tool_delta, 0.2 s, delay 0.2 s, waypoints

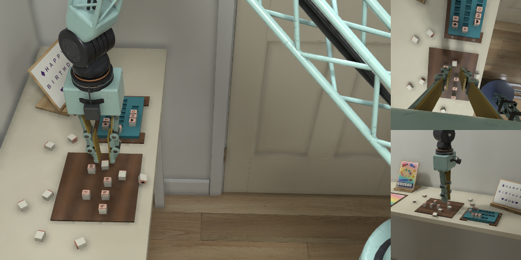R -215 954 894, -1 100 2, 100 1 -2, 26. Base. Camera 1035, 1 70 71, 100 -1 0

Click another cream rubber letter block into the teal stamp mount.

R425512509499498500500 B499500500
